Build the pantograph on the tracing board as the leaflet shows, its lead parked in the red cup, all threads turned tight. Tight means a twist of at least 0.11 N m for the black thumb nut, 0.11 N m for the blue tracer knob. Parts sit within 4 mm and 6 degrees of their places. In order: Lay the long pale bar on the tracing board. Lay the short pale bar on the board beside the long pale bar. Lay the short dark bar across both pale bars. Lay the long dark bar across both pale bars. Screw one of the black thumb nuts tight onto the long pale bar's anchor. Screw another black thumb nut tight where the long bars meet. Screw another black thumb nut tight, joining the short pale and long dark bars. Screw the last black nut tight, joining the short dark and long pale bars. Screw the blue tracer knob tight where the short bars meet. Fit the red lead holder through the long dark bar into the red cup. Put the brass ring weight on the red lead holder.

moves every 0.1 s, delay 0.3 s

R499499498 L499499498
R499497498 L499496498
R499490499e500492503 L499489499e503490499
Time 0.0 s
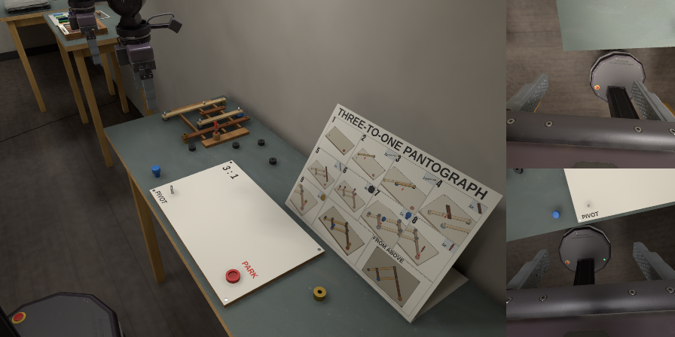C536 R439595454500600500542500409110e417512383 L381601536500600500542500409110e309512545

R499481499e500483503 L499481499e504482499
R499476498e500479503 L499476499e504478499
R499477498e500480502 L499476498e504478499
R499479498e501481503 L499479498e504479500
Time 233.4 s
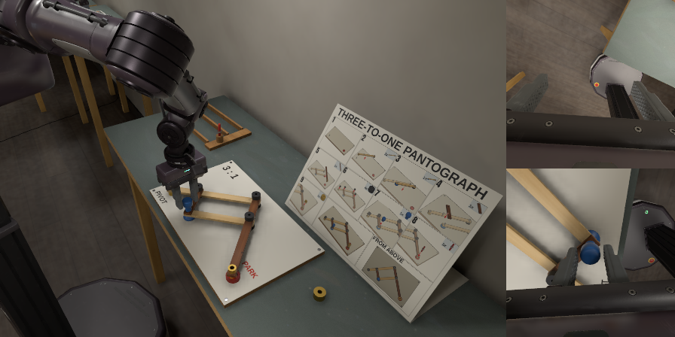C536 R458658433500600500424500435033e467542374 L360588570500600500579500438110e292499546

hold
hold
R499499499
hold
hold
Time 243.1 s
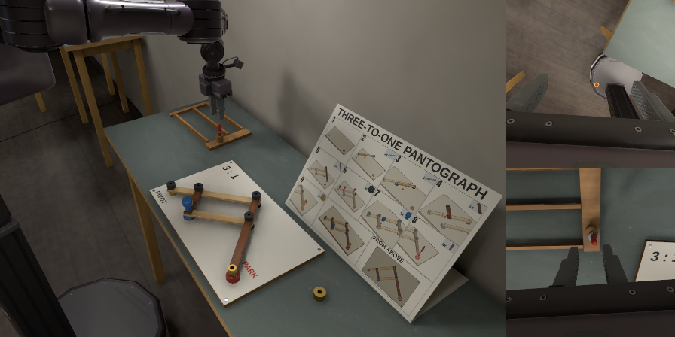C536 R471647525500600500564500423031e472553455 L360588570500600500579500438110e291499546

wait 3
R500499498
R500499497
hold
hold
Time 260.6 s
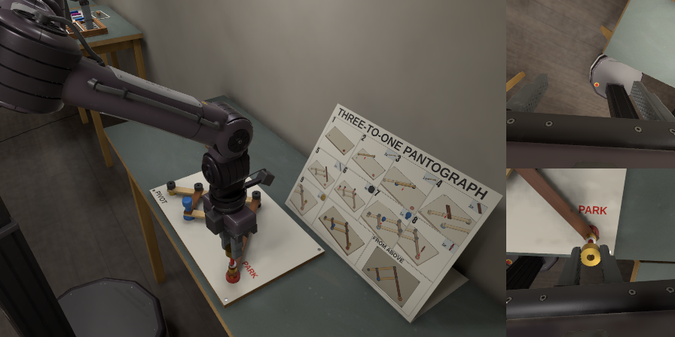C536 R489650385500600500564500423023e439535352 L360588570500600500579500438110e292500546

R499504500
R498503500
R498504499
R499504499
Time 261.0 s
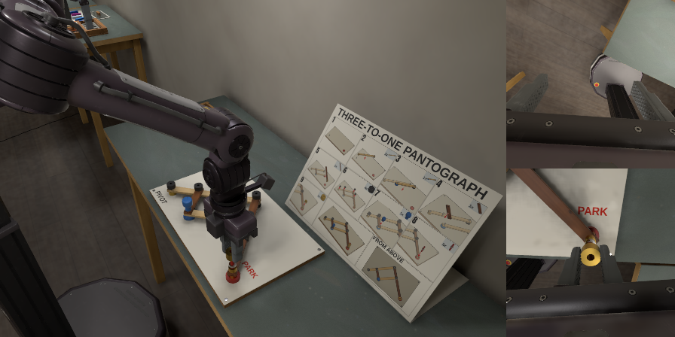C536 R489653385500600500564500423023e441536353 L361588570500600500579500438110e292500546

R499504500e501505500
R498503500e501504500
R498503500
R498503500
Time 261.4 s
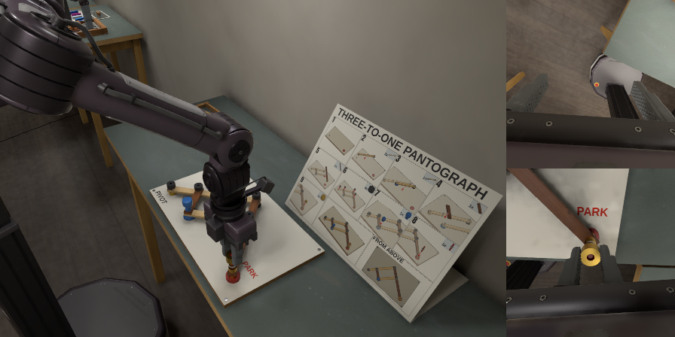C536 R489655385500600500564500423023e442537353 L360587570500600500579500438110e292499546

R499503500
R499503500
R499502500
R499501500
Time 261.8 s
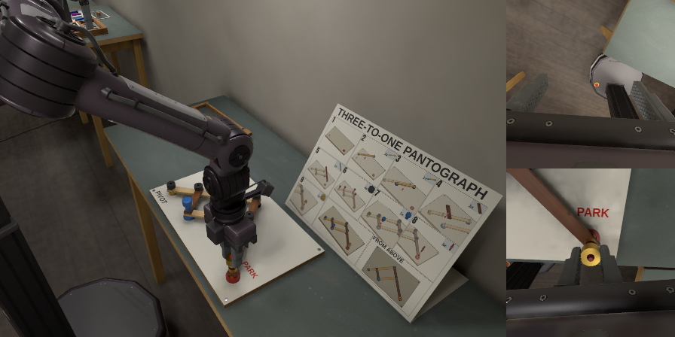C536 R489657385500600500564500423023e442537354 L361588570500600500579500438110e292499546

hold
hold
R498499500500500500519
hold
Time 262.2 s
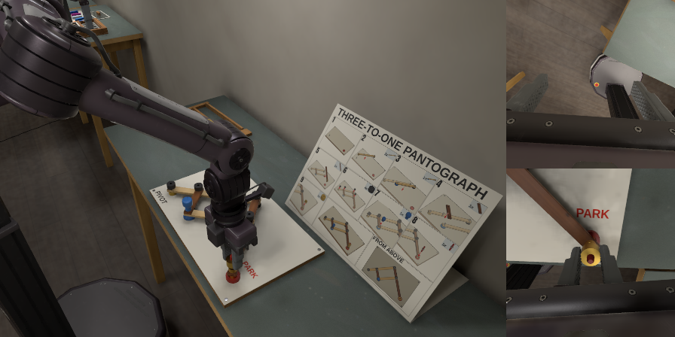C536 R489658385500600500564500423023e443538354 L361588570500600500579500438110e292499546

hold
hold
R499499499
hold
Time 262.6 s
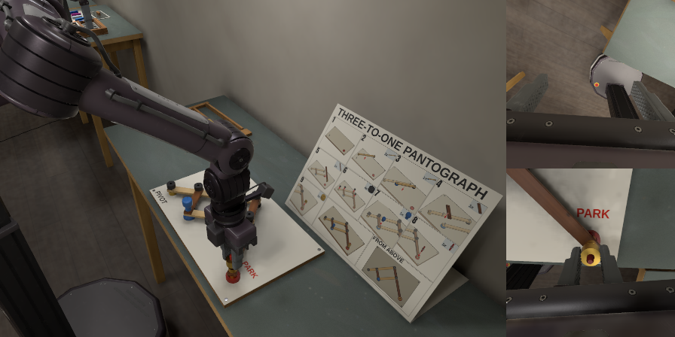C536 R489658385500600500564500423024e443538354 L361588570500600500579500438110e292499546

hold
hold
R499489500
R498478500
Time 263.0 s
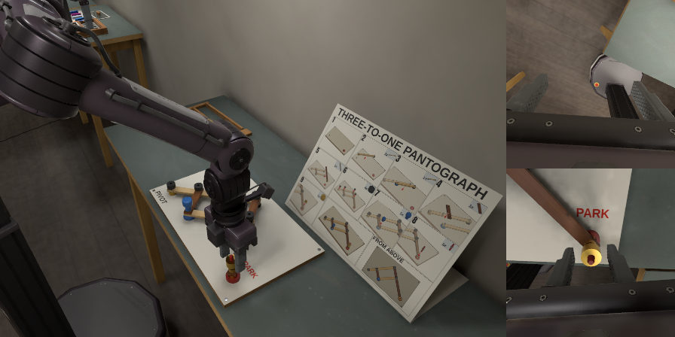C536 R489658385500600500564500423042e443538354 L361588570500600500579500438110e292499546

R497468500
R494460501500500500538e481493492
R487456504e475493490
R480456508
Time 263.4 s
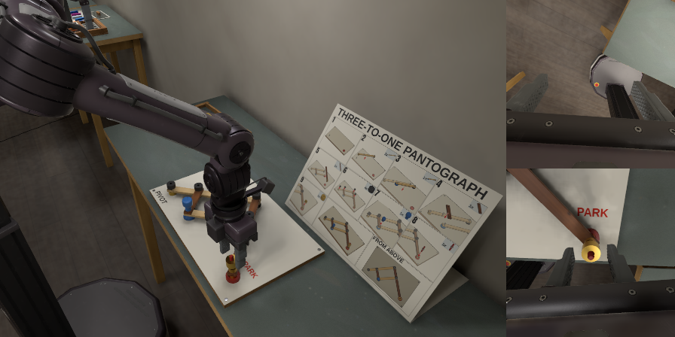C536 R489649385500600500564500423042e439535352 L361588570500600500579500438110e292499546

R478463509
R479473508e484487497
R483482507e488487498
R488488504e495489501
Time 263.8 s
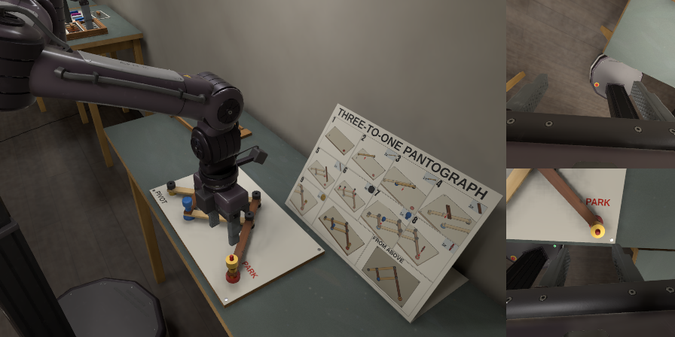C536 R482631388501600500564499423077e427531348 L360587570500600500579500438110e292499546

R493493502
R496496501
R497498500
hold
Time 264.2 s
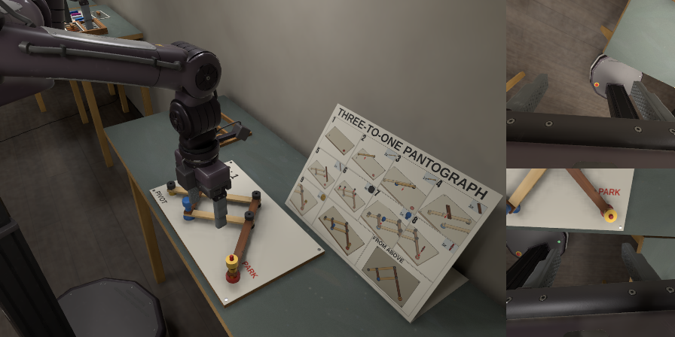C536 R477626390500600500564500423080e424527348 L360587570500600500579500438110e292499546

hold
hold
hold
hold
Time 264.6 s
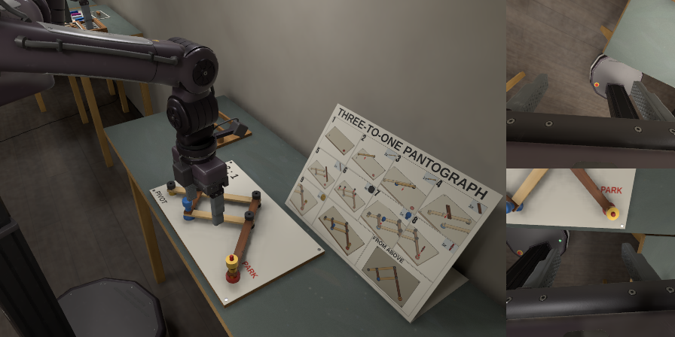C536 R476625390500600500564500423080e423527348 L360588570500600500579500438110e292499546

hold
hold
hold
hold
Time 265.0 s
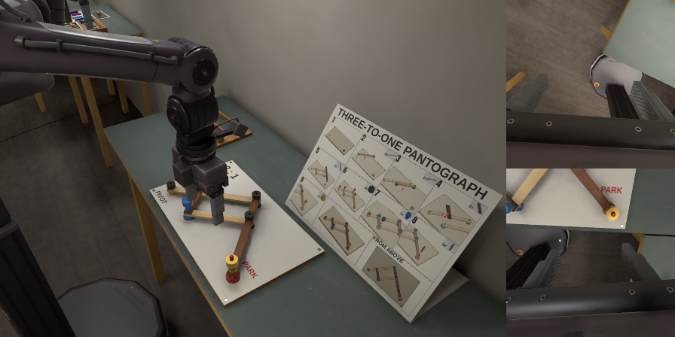C536 R476625390500600500564500423080e423527348 L360588570500600500579500438110e292499546

hold
hold
hold
hold
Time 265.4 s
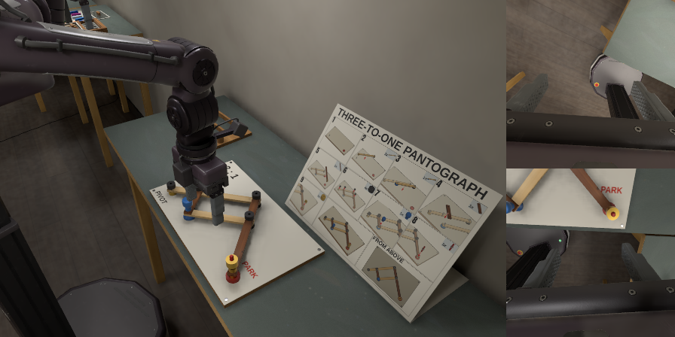C536 R476625390500600500564500423080e423527348 L360588570500600500579500438110e292499546

done
